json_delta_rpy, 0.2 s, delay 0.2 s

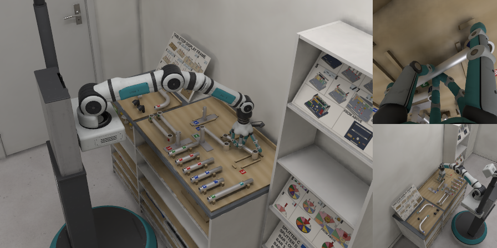R 757 -140 46, 0 0 -100, -96 -29 0, 13, tips 0 -14 146, 100 -33 140, 7 13 145, -6 13 145, -101 -33 139. Base. Camera -228 -1590 1488, 34 72 -60, 91 -42 1

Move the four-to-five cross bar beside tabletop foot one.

{"arm": {"position": {"x": -0.7, "y": 0.9, "z": 36.2}, "rotation": {"roll": 0.0, "pitch": 0.0, "yaw": 11.1}, "index": {"index_x": -3.7, "index_y": 1.7, "index_z": 2.4}, "middle": {"middle_x": 1.1, "middle_y": -0.1, "middle_z": 1.0}, "little": {"little_x": 2.2, "little_y": 1.1, "little_z": 1.2}}}
